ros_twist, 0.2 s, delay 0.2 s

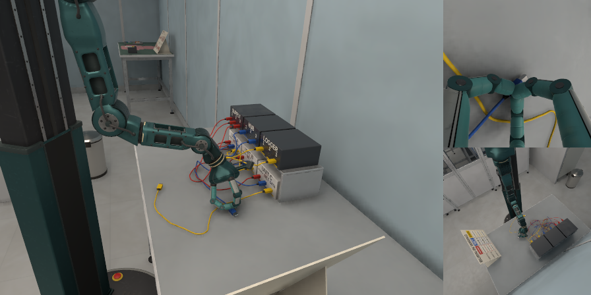R 468 73 15, 42 -43 -80, -35 -89 30, 0, tips 0 -12 135, 1 0 134, -9 5 133. Base. Camera 590 -701 596, -19 88 -42, 97 23 3

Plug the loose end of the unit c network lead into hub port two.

twist: {linear: {x: 0.003, y: 0.002, z: 0.018}, angular: {x: -0.16, y: 0.18, z: 0.01}}
gripper: {position: 0.000}
thumb: {thumb_x: 0.000, thumb_y: 0.006, thumb_z: -0.001}
index: {index_x: 0.000, index_y: 0.000, index_z: 0.000}
middle: {middle_x: 0.007, middle_y: -0.003, middle_z: -0.005}
cmd_vel: {linear: {x: 0.000, y: 0.000}, angular: {z: 0.00}}
